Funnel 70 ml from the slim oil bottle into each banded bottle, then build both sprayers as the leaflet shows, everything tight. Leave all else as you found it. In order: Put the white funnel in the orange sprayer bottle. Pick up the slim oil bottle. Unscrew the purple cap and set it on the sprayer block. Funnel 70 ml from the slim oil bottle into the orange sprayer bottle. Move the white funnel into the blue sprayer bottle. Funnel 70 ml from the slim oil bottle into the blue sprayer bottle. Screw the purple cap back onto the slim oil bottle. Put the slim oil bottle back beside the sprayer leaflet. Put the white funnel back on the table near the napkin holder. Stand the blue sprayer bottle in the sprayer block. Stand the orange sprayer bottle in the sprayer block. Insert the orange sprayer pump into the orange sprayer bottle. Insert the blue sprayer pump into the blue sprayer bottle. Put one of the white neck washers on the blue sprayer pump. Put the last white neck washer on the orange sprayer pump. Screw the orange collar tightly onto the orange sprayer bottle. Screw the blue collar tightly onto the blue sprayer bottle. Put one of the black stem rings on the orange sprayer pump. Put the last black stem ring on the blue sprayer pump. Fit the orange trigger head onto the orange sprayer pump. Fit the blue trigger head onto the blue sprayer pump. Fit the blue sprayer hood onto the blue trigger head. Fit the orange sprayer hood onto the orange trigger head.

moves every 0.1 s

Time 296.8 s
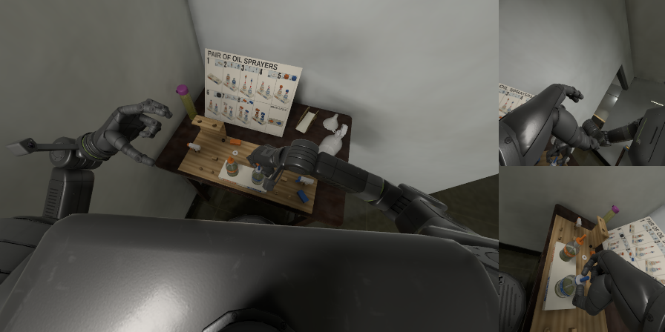C564 R510639313498600499426499567010t517529606i518564608m506544564r490542558l478541552e603606272 L454569299593501462467550420087t515504624i523403626m507402626r490460566l479461559e395610227 E504564

R501500501i500499499r500501500
Rt500499500i500501500r500499500
Rt500499499i500502500r500499500
Rt500497500i500503500
Rt499493501i499507500m500499504r500500502l500500502
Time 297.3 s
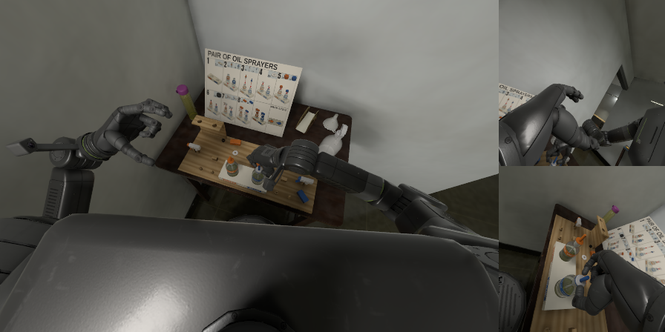C564 R511639313498600499426499567014t517527607i518566608m506544564r490541558l478541552e603606272 L454569299593501462467550420087t515504624i523403626m507402626r490460566l479461559e395610227 E504564

Rt499495500m500500506r500498503l500500503
Rm500500506r500499506l500499503
Rm500500506l500499502
Rl500500502
R501498500m500500503r500500502l500500502
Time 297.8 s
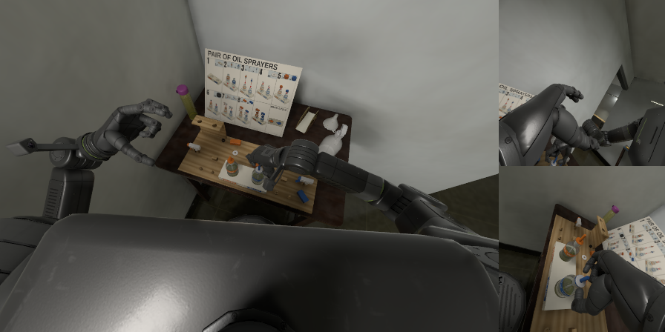C564 R510639313498600499426499567020t516523606i517572608m506544573r490540564l478540556e603606272 L454569299593501462467550420087t515504624i523403626m507402626r490460566l479461559e395610227 E504564

R501489500r500500502
R501480501l501499503
R500474501
R500475501
R501483500
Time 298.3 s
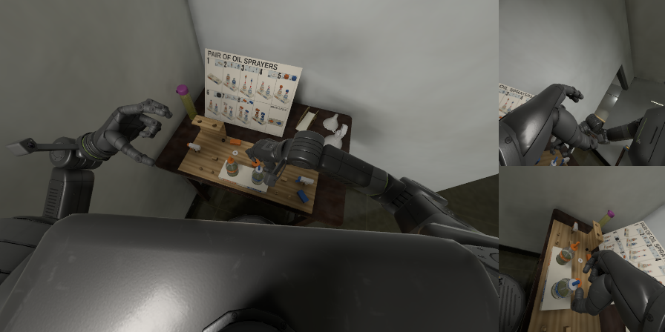C564 R510629313498600499426499567020t516523606i517572608m506544574r491540566l479539560e602604275 L454569299593501462467550420087t515504624i523403626m507402626r490460566l479461559e395610227 E504564

hold
R501498500
hold
hold
hold
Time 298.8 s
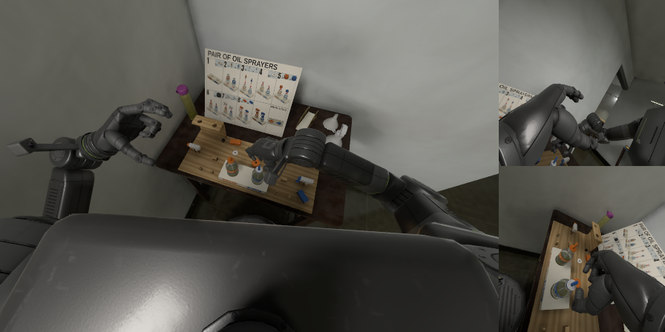C564 R510628313498600499426499567020t516523606i517572608m506544574r491540566l479539560e602603276 L454569299593501462467550420087t515504624i523403626m507402626r490460566l479461559e395610227 E504564

R494500511500495500500t500499500i499501500
R486503521500490499500
R479511531500486499500i500501500
R475521535500484499500
R475530536500484500500
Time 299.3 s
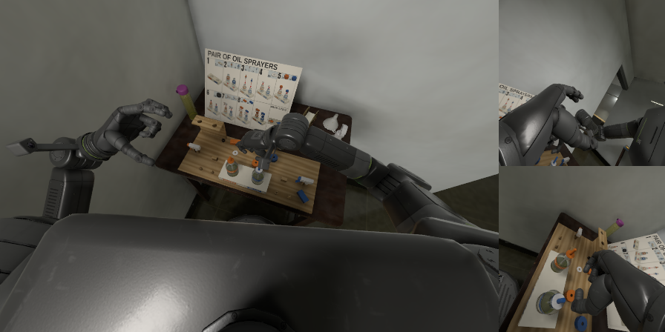C564 R502634325500600498414501551022t516522606i517573608m506544574r491540566l479539560e595602284 L454569299593501462467550420087t515504624i523403626m507402626r490460566l479461559e395610227 E504564

R476536535500484500500
R477539534501484500500
R478538533501485501500
R477539533501485501500
R478538532501485501500
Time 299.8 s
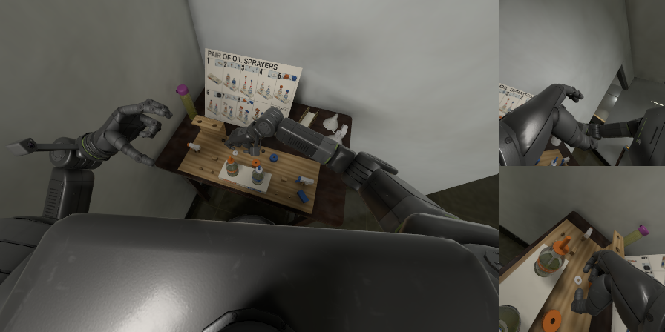C564 R490653341500600498404501527022t516522606i517573608m506544574r491540566l479539560e580602293 L454569299593501462467550420087t515504624i523403626m507402626r490460566l479461559e395610227 E504564

R481532527501487500500
R486525521501490500500
R493514512
R498505505501498501500
hold
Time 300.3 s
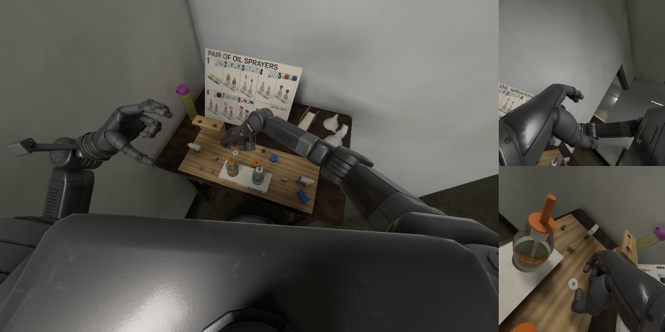C564 R485661349500600499401500515022t516522606i517573608m506544574r491540566l479539560e566601297 L454570299593500462467550420087t515504624i523403626m507402626r490460566l479461559e395610227 E504564

hold
R501500499
hold
hold
R501500499
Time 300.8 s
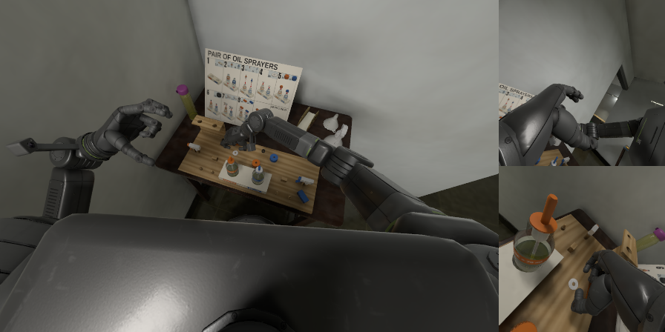C564 R485661349500600499401500515022t516522606i517573608m506544574r491540566l479539560e566601297 L454569299593501462467550420087t515504624i523403626m507402626r490460566l479461559e395610227 E504564

hold
hold
R500499499
hold
hold
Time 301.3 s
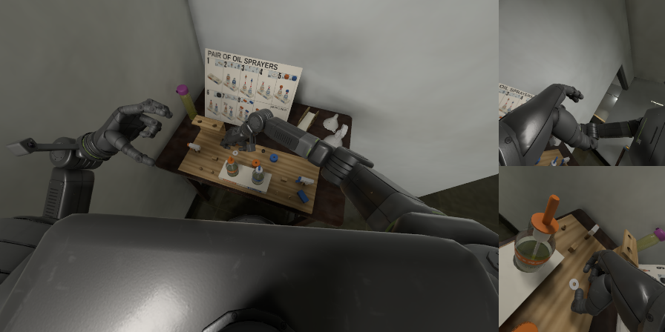C564 R485662348500600499401500515022t516522606i517573608m506544574r491540566l479539560e566601297 L454569299593501462467550420087t515504624i523403626m507402626r490460566l479461559e395610227 E504564

R501508500
R501517501501500500500
R502519501
R501514500
R501510500500500500500
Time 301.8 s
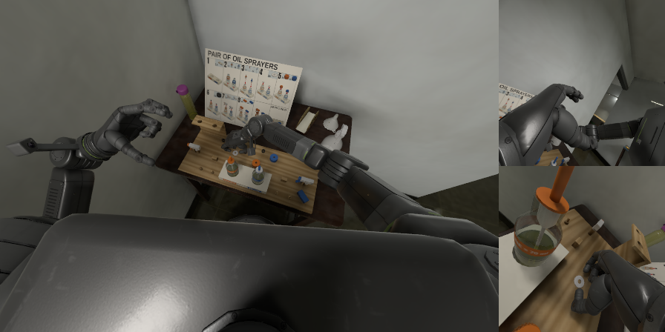C564 R485668348500600500401500515022t516522606i517573608m506544574r491540566l479539560e564603295 L454569299593501462467550420087t515504624i523403626m507402626r490460566l479461559e395610227 E504564

R501509500
R501505500
hold
hold
Rt501505500i500495500
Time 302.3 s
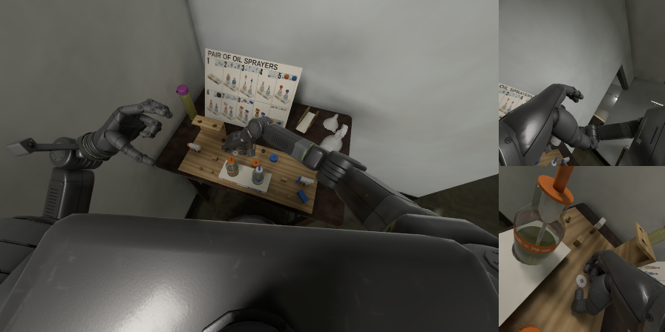C564 R485670349500600500401500515021t516522606i517572607m506544574r491540566l479539560e563604295 L454569299593501462467550420087t515504624i523403626m507402626r490460566l479461559e395610227 E504564

hold
hold
Ri500496501
Ri500496501
Rt500502500i500496501
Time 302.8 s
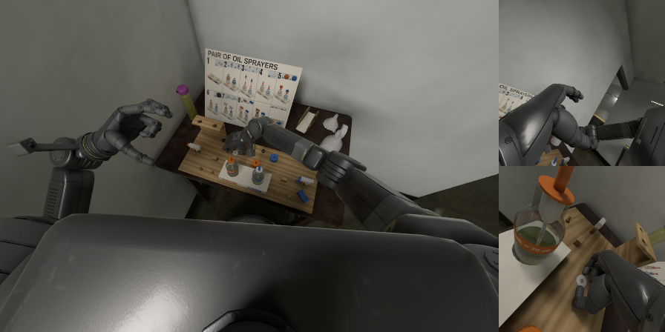C564 R485670349500600500401500515013t517527606i518565607m506544574r491540566l479539560e563604295 L454569299593501462467550420087t515504624i523403626m507402626r490460566l479461559e395610227 E504564

Rt500503500i500495500
Rt500504500i500495500
Rt500501500i500500501
Rt500501499i500498499m500500499l500500499
Rt501504498i501496498m500500497r500500497l500500497
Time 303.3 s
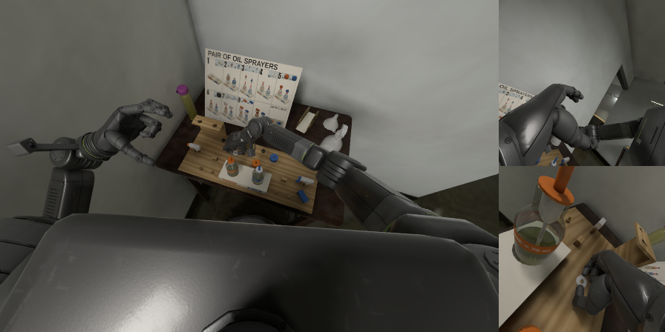C564 R485670349500600500401500515010t517528607i518563607m506544573r491540566l479539559e563604295 L454569299593501462467550420087t515504624i523403626m507402626r490460566l479461559e395610227 E504564

hold
Rt500504499m500500497r500500497
Rm500500497r500500497l501501498
R501499500m500500497l501501498
R501496500m500500497r499500497l500501498
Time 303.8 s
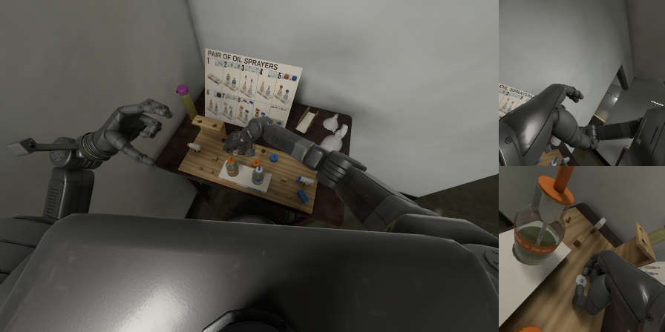C564 R485670348500600500401500515010t518529607i518563608m506544568r491540561l479540555e563604295 L454569299593501462467550420087t515504624i523403626m507402626r490460566l479461559e395610227 E504564

R501491500
R501484500m500500497r500501498l500500498
R501479500
R501476500e509491507
R500480500r499501499l500501499
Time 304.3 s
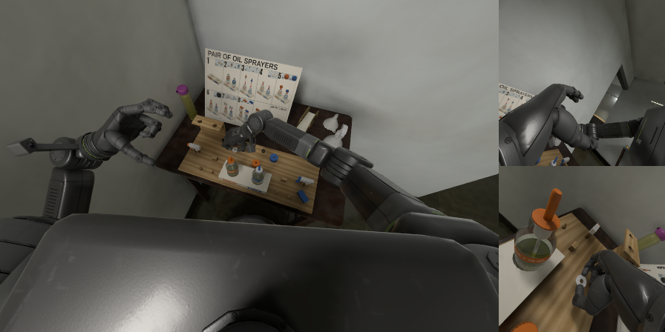C564 R485661349500600500401500515010t518529607i518563608m506544565r490541559l479540553e566602296 L454569299593501462467550420087t515504624i523403626m507402626r490460566l479461559e395610227 E504564

R501489500
hold
hold
hold
hold
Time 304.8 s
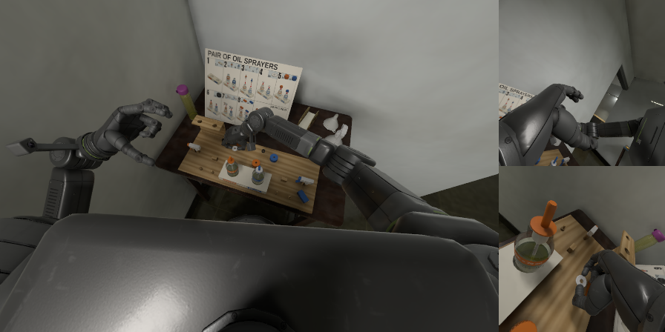C564 R485660348500600500401500515010t518529607i518563608m506544565r490542558l478541552e567600297 L454569299593501462467550420087t515504624i523403626m507402626r490460566l479461559e395610227 E504564

hold
R500498500
hold
hold
hold
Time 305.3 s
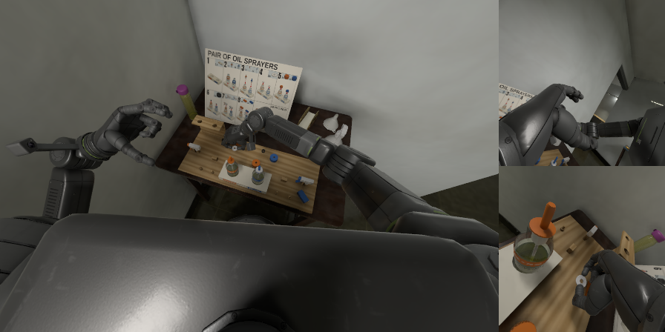C564 R485660348500600500401500515010t518529607i518563608m506544565r490542558l478541552e567600297 L454569299593501462467550420087t515504624i523403626m507402626r490460566l479461559e395610227 E504564

R501488494
R500476486499500500500
R500462477498500501500
R500455472
R499450470498501501500
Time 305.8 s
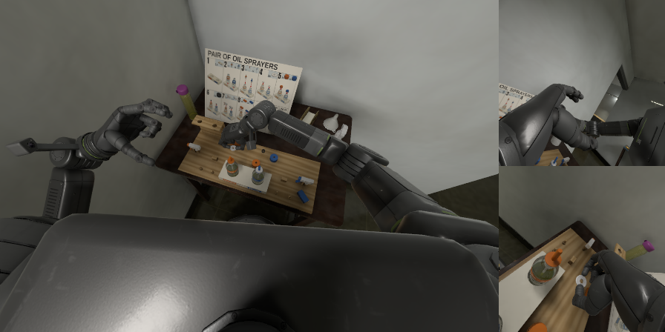C564 R485645339499600499401500515010t518529607i518563608m506544565r490542558l478541552e574599297 L454569299593501462467550420087t515504624i523403626m507402626r490460566l479461559e395610227 E504564

R498449469497501501500
R499453466496500501500
R499460465497500501500
R499482470497500501500
R499503479
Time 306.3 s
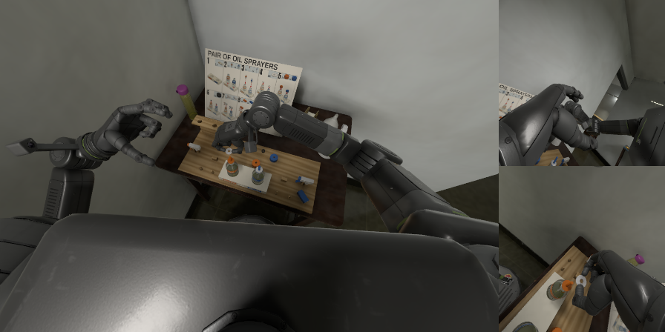C564 R484628324498600495401499516010t518529607i518563608m506544565r490542558l478541552e579596298 L454569299593501462467550420087t515504624i523403626m507402626r490460566l479461559e395610227 E504564

R500510488
R501505496
R501500500
hold
hold
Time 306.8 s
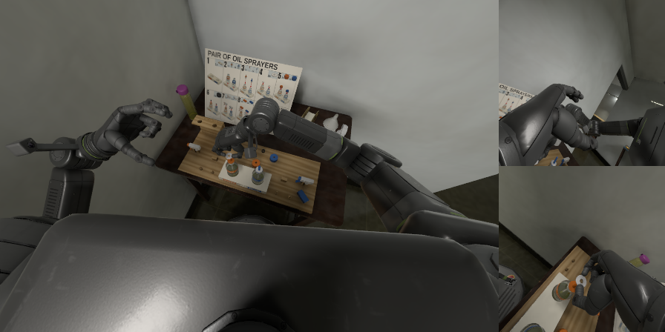C564 R483630322498600494401499516010t518529607i518563608m506544565r490542558l478541552e580598296 L454569299593501462467550420087t515504624i523403626m507402626r490460566l479461559e395610227 E504564

R502501501
R502504501
R502506501499500500500
R502507500
R501510500
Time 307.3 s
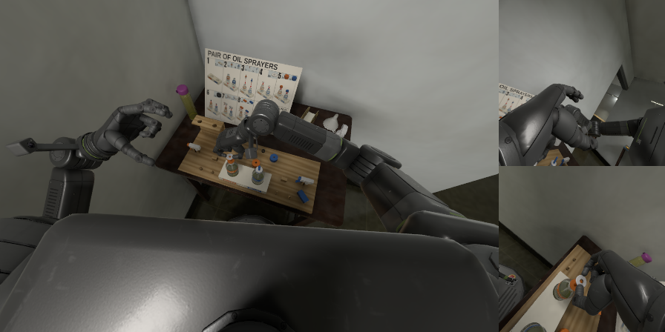C564 R484633322498600493401499516010t518529607i518563608m506544565r490542558l478541552e580598296 L454569299593501462467550420087t515504624i523403626m507402626r490460566l479461559e395610227 E504564

R501513500
R501515500
R501515500
R501511500
Rt499503498i500496499r500501499
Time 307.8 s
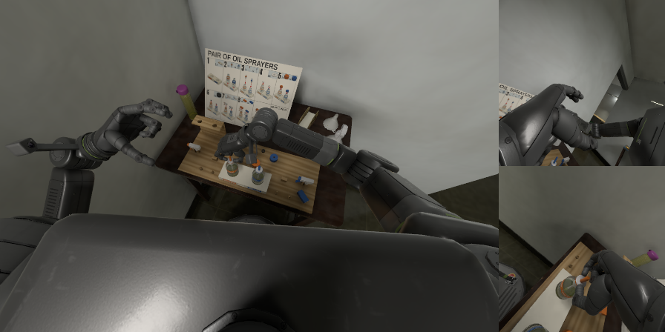C564 R484639322498600493401499516009t518529607i518563608m506544565r490542558l478542552e580601294 L454569299593501462467550420087t515504624i523403626m507402626r490460566l479461559e395610227 E504564

Rt500501500i500499500r500501500
Rt500499500i500501500r500499500
Rt500498500r500499500
Rt500497500i500502499
Rt500496501i500503500
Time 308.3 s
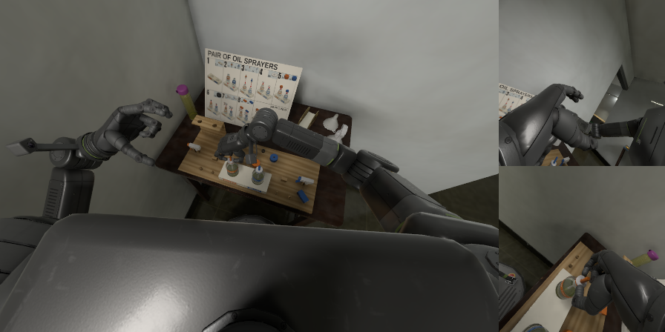C564 R484639322498600493401499516012t518527606i518565608m506544565r490541558l478542552e580601294 L454569299593501462467550420087t515504624i523403626m507402626r490460566l479461559e395610227 E504564

Rt499493502i499506500m500500501r500500501l500499501
Rt499493500i499506500m500499505r500499504l501498503
Rt499494500m500500506l500499503
Rm500500506
R501498500t499498500m500500504r500500502l500500502
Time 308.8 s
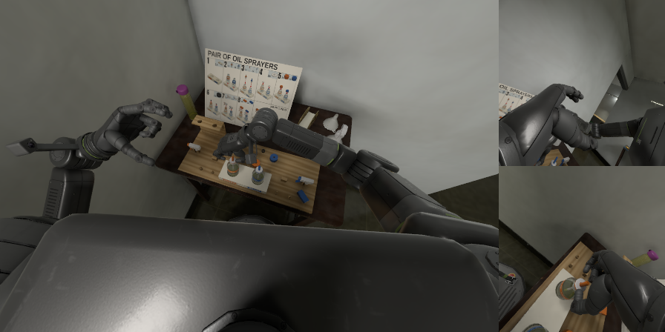C564 R484639322498600493401499516022t517520606i517571608m506544572r490540562l478540555e580601294 L454569299593501462467550420087t515504624i523403626m507402626r490460566l479461559e395610227 E504564

R501489500t499499500m500500503r500500502
R501480500t499500500r500500502
R501473501t500503500r500500502l500500502
R501474500t501503500r500500502
R501482500r500500502
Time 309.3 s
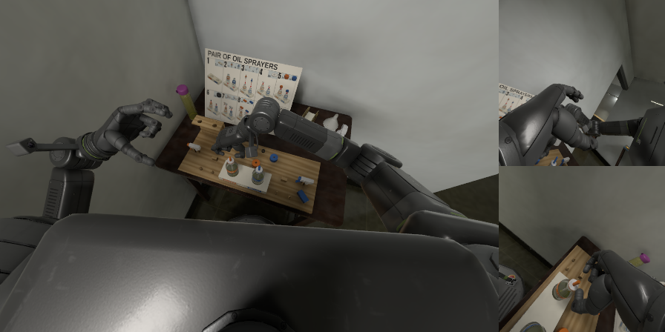C564 R484629322498600493401499516021t516522606i517571608m506544574r490540565l478540558e580598296 L454569299593501462467550420087t515504624i523403626m507402626r490460566l479461559e395610227 E504564

Rl501500501
Rr500500501
hold
Rl500499501
Rt500499501i500501502m500500501
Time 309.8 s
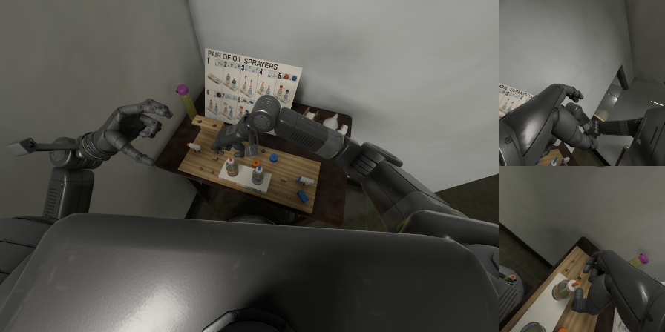C564 R484629322498600493401499516020t517523606i517571608m506544574r490540566l479539559e580597297 L454569299593501462467550420087t515504624i523403626m507402626r490460566l479461559e395610227 E504564

Rt501495509i500508511m499501512
Rt501483516i501521517m498513534
Rt501472515i505529513m499544547
Rt500472508i507523505m501557537
Rt498483502m502544516
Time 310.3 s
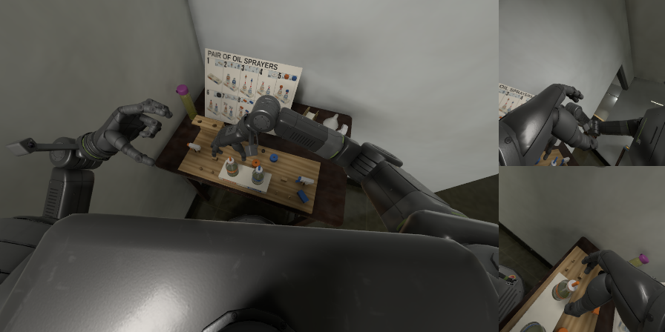C564 R484629322498600493401499516090t518492624i522604625m505590626r490540566l478539560e580597297 L454569299593501462467550420087t515504624i523403626m507402626r490460566l479461559e395610227 E504564

Rt497493499i503504499m501525502
Rt498497499
hold
Rm500502500
R503499501t500509501i500492501m500496499
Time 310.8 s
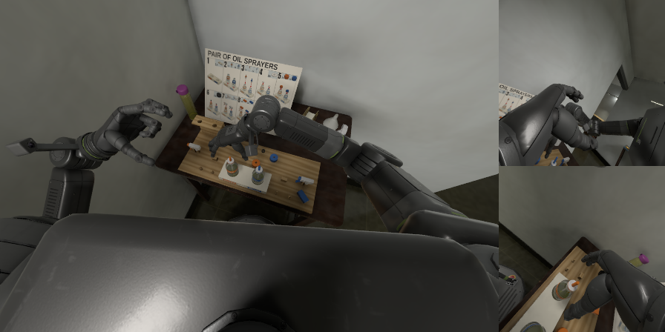C564 R484629322498600493401499516096t515488623i524606624m506606626r490540566l478539560e580597297 L454569299593501462467550420087t515504624i523403626m507402626r490460566l479461559e395610227 E504564

R508499504501500500500t500515502i500486502m500490500e507496501
R516498507t499516501i500485501m500488500
R525499510502500500500t499513500i500488500m500487500
R531501512502499500500t500511500i500490500m500488500
R532508513503499499500t500506500i500496500m500488500
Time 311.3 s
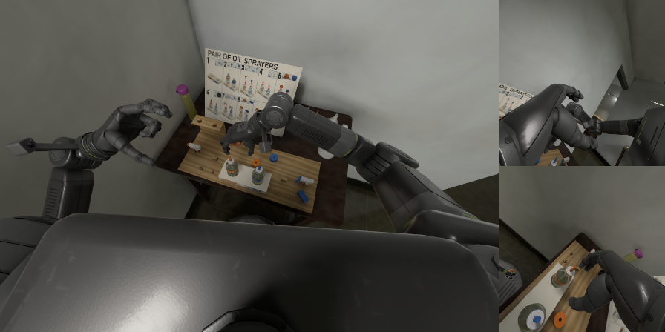C564 R494629326498600496401499515061t515510624i524585626m506587625r490540566l478539560e587595295 L454569299593501462467550420087t515504624i523403626m507402626r490460566l479461559e395610227 E504564

R529516512t500505500i500495500m500495500
R523525510502499499500i500496500m500495500
R518531508t500503500i500498500m500499500l501500499
R515534506t500499500l501500500
R515534506501500500500t500501500i500499500m500499500
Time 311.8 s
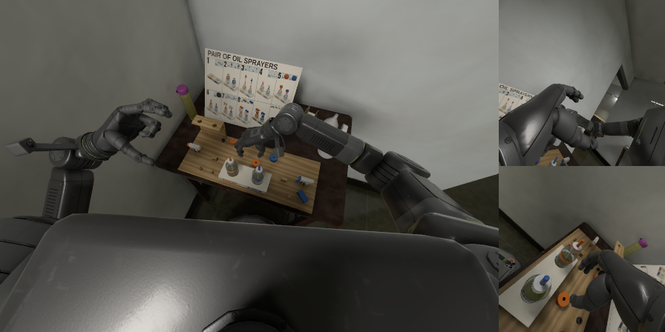C564 R503643331499600498401499514054t515513624i524582626m506582625r490540566l479539559e593597290 L454569299593501462467550420087t515504624i523403626m507402626r490460566l479461559e395610227 E504564

R515533506t500506500i500496500m500497500r500500498l500501499
R514530505502500500500t500501500i500499500m501500500r500501500l500501500
R511523504t500499500m501500500r500500501l500500501
R508516503r500500501l500499501
R504508502
